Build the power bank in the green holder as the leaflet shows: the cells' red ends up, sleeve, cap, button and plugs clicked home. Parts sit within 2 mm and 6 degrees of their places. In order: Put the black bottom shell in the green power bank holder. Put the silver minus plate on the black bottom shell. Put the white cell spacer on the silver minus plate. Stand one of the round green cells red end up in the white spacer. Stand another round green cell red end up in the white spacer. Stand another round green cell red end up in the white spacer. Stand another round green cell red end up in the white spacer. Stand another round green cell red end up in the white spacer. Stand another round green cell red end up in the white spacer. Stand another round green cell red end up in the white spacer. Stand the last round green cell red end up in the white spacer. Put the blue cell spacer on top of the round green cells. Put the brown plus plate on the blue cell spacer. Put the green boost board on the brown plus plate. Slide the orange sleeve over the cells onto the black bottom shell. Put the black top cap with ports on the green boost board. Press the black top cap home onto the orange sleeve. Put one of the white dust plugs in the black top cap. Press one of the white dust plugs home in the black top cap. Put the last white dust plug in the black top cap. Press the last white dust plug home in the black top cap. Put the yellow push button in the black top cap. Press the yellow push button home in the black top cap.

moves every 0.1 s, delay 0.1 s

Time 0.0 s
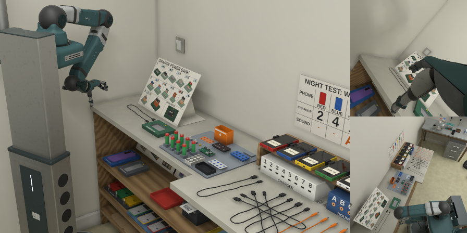C523 R401697801520588542546453575096t515488623i521606624m504606625e411601811

hold
R505500502500501500500
R513501506499503500500
R523501509498506501500
R533501512497508502500
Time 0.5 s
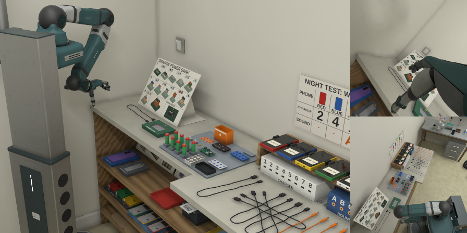C523 R404698803521589541549454574096t515488623i521606624m504606625e412599810

R541499513497509502500
R547497512497510502500
R550494508497511502500
R551492505497511502500
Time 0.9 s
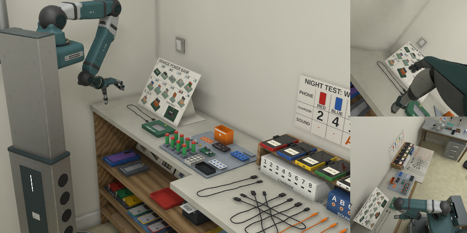C523 R423697808524591533561459568096t515488623i521606624m504606625e422586804

R551490502497511502500
R551488499497510502500
R551485495497510502500
R550483491497510502500
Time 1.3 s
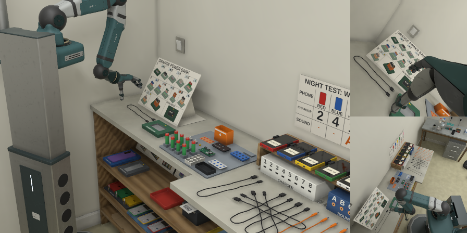C523 R444693809525593526572464559096t515488623i521606624m504606625e431572794

R549482488498510502500
R547481485498510502500
R545479483498509502500
R544478480498509502500
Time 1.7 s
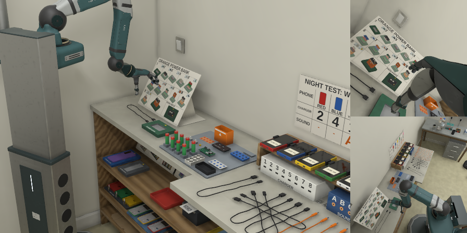C523 R465685804525595519581468549096t515488623i521606624m504606625e436558782

R542477477498509502500
R540475475498509503500
R538474473498509503500
R536473471498509502500
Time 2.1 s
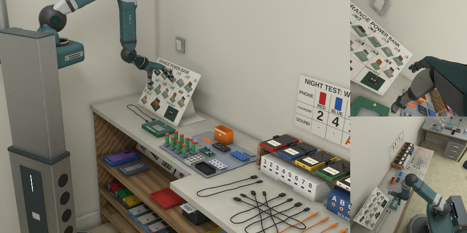C523 R482675794524596513588473538096t515488623i521606624m504606625e437546770

R533472469498509502500
R530472468499509502500
R528471466499508502500
R526470465498508503500
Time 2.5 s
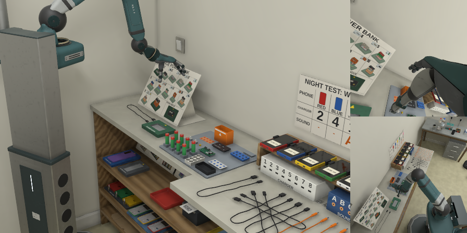C523 R496663781522597509593477527096t515488623i521606624m504606625e434536759

R523469463499508503500
R521468462499508502500
R518468461499508502500
R515467461499508503500
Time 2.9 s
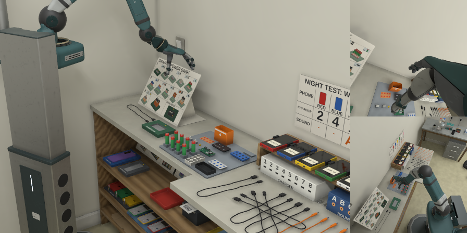C523 R506650766519598505597481516096t515488623i521606624m504606625e429527749

R513467460499508503500
R510467460499508502500
R507467460499508502500
R505466460499508503500
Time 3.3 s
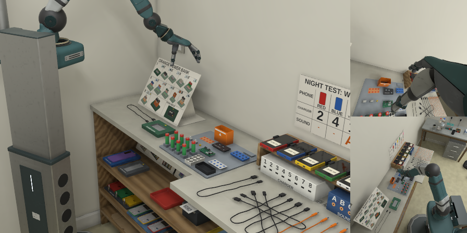C523 R510635749515599502599485504096t515488623i521606624m504606625e421519741

R502465460500508503500
R499466460500508503500
R496465460499507503500
R494465460499507503500
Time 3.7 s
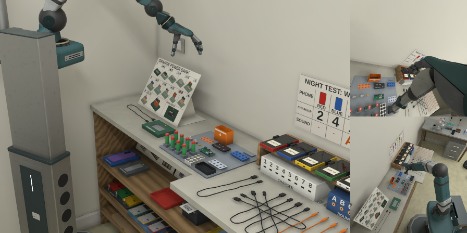C523 R511621733511599500599489493096t515488623i521606624m504606625e412513735

R491465461500508502500
R489465462500508502500
R486465462500507503500
R484465463500507503500
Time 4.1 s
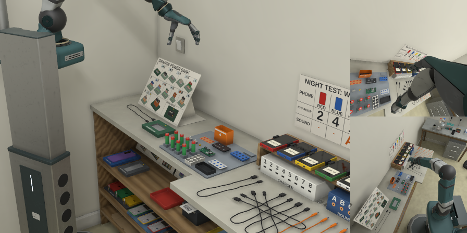C523 R507605717508600499598492481096t515488623i521606624m504606625e401508732

R481465465500507503500
R479465466500507503500
R476465468500508503500
R474466470501508503500
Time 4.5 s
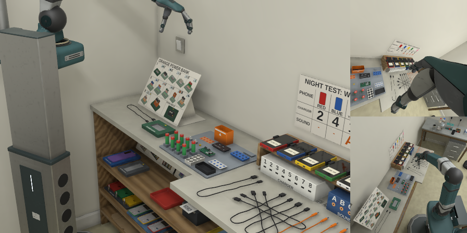C523 R498590703504600499596496471096t515488623i521606624m504606625e391505731

R475469473500507503500
R477473477500506502500
R481479482500504502500
R486485488500503502500
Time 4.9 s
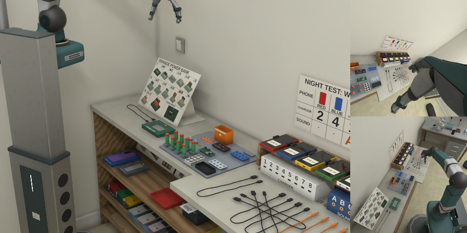C523 R488577692501600500592499461096t515488623i521606624m504606625e381503733

R492492493
R497497496
hold
hold
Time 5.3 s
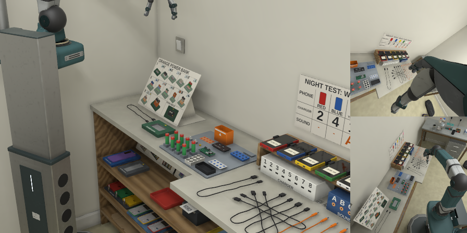C523 R485574690500600500591500460096t515488623i521606624m504606625e378503733

hold
B505500500
B516500500
B525500500
B524500500
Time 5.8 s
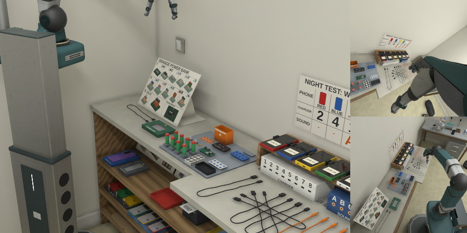C523 R486574691500600500591500460096t515488623i521606624m504606625e380503736

B513500500
B503500504
B499500512
B499500522
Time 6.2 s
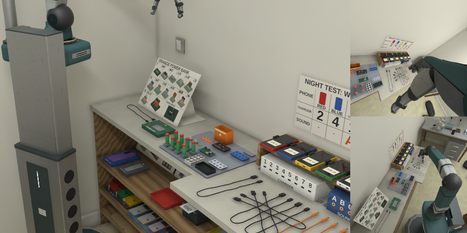C523 R490574699499600500592501460096t515488623i521606624m504606625e383503741

B500500530
R503501505 B501500538
R500500500 B500500546
B500500554
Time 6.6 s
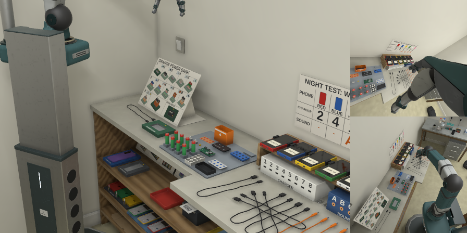C523 R492574707499600500594501466096t515488623i521606624m504606625e382503743

B500500560
R500500502 B500500565
R501500503 B500500571
B500500575
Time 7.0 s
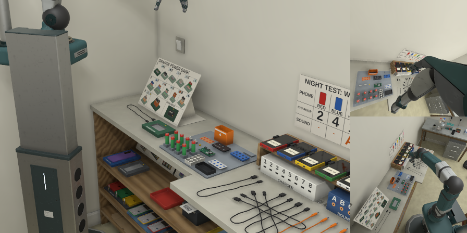C523 R494574731499600500599501485096t515488623i521606624m504606625e380503745

B500500578
B500500580
B500500583
B500500583
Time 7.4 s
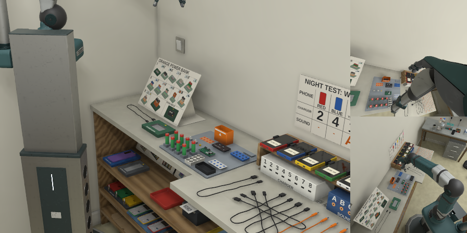C523 R491574761500600500600500508096t515488623i521606624m504606625e377503748

B500500583
R499500500 B500500580
B500500578
B500500575
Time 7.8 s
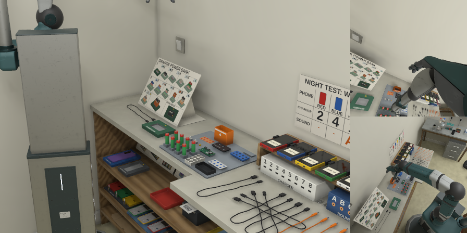C523 R480574791500600500595501533096t515488623i521606624m504606625e372503750

B500500571
B500500566
R500500500 B500500560
B500500553
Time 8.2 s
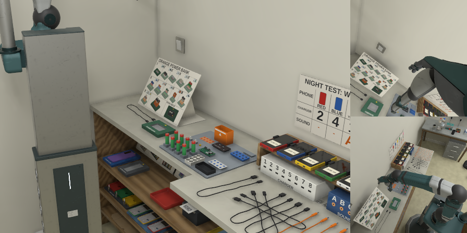C523 R465574814500600500585501552096t515488623i521606624m504606625e368503751

B500500545
R501500500 B500500538
B500500530
B500500522
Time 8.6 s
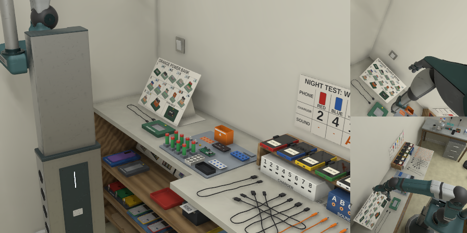C523 R452574827500600500577500564096t515488623i521606624m504606625e366503751

B500500513
R500500499 B499500504
B494500500
B487500499
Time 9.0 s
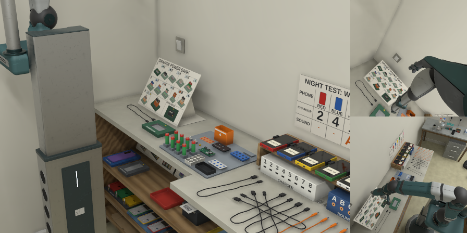C523 R448574830500600499574501567096t515488623i521606624m504606625e365503751

B478500500
B470500500
B462500499
B455500499
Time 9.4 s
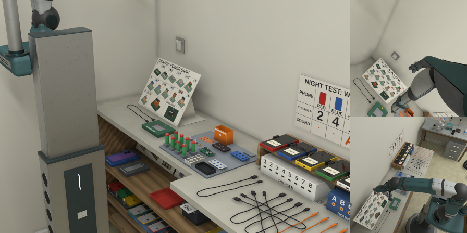C523 R453574823500600499574501567096t515488623i521606624m504606625e370503743

B448500500
B443500500
B439500500
B435500500
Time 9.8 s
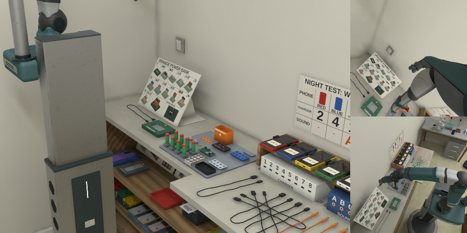C523 R466574805500600499574501567096t515488623i521606624m504606625e383503726

B431500500
B429500500
B429500500
B429500500
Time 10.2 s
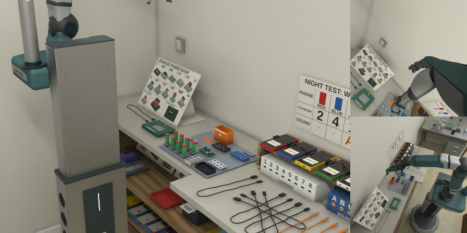C523 R483574781500600499574501567096t515488623i521606624m504606625e399503702

B430500500
B433500500
B437500500
B440500500
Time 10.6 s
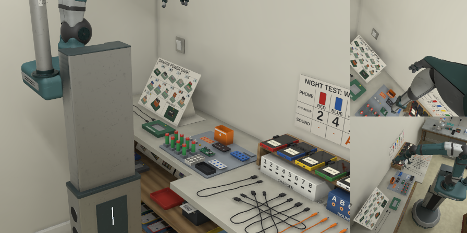C523 R500574756500600500574500567096t515488623i521606624m504606625e416503677

B445500500
R500500501 B452500500
B459500500
B466500500
